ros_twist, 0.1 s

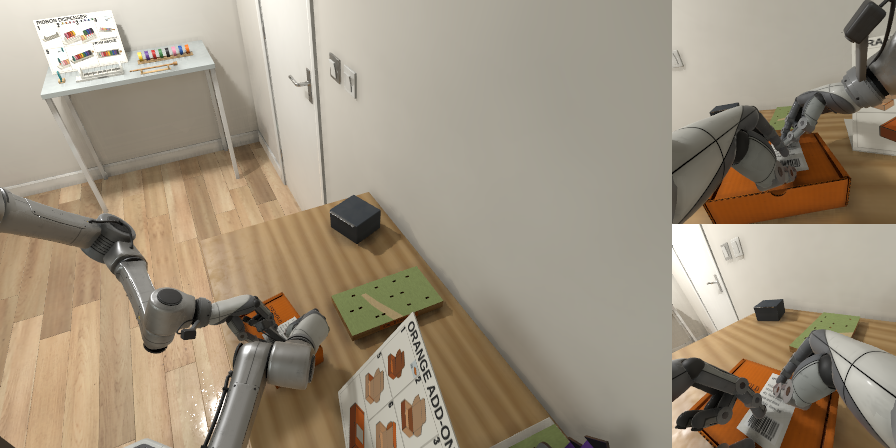R 633 -18 74, -21 64 -74, 95 31 0, 0, tips 17 42 133, 18 56 134, 7 47 76, -11 44 67. L 568 -19 80, 40 -42 -81, -91 -29 -29, 8, tips 16 -33 134, 16 -67 136, 7 -47 80, -11 -43 71. Base. Camera 497 -608 908, 30 69 -66, 90 -43 -4

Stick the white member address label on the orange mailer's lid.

right_twist: {linear: {x: 0.000, y: 0.000, z: 0.000}, angular: {x: 0.00, y: 0.00, z: 0.00}}
right_gripper: {position: 0.000}
right_thumb: {thumb_x: 0.004, thumb_y: -0.059, thumb_z: 0.027}
right_index: {index_x: -0.012, index_y: 0.056, index_z: 0.015}
right_middle: {middle_x: 0.000, middle_y: 0.000, middle_z: 0.039}
right_ring: {ring_x: 0.000, ring_y: -0.012, ring_z: 0.042}
left_twist: {linear: {x: -0.015, y: -0.003, z: -0.002}, angular: {x: 0.00, y: 0.00, z: 0.00}}
left_gripper: {position: 0.007}
left_thumb: {thumb_x: 0.000, thumb_y: 0.000, thumb_z: 0.000}
left_index: {index_x: 0.000, index_y: 0.000, index_z: 0.000}
left_middle: {middle_x: 0.000, middle_y: 0.000, middle_z: 0.000}
left_ring: {ring_x: 0.000, ring_y: 0.000, ring_z: 0.000}
cmd_vel: {linear: {x: 0.000, y: 0.000}, angular: {z: 0.00}}
